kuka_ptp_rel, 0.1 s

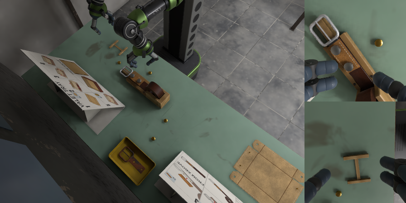R joints -27 -11 103 -19 -58 -149, 427 -80 128, -2 0 -100, -100 -2 2, 69, tips 0 -43 145, 12 42 146, -12 42 146. L joints -4 1 89 -21 -113 -37, 456 226 113, 18 -5 -98, -77 62 -17, 43, tips 0 30 130, 12 -30 132, -12 -30 132. Torso joints 811. Base. Camera 757 661 903, -23 -31 -92, -70 71 -6

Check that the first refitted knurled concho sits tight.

R: GRIP(69.3)
L: PTP_REL {A1 -0.45, A2 1.62, A3 -2.89, A4 0.16, A5 0.19, A6 0.52}
L: GRIP(35.3)
L: SET_thumb({thumb_x 0.0, thumb_y 5.8, thumb_z -0.7})
L: SET_index({index_x 0.0, index_y -4.8, index_z -0.1})
L: SET_middle({middle_x 0.0, middle_y -4.9, middle_z -0.2})
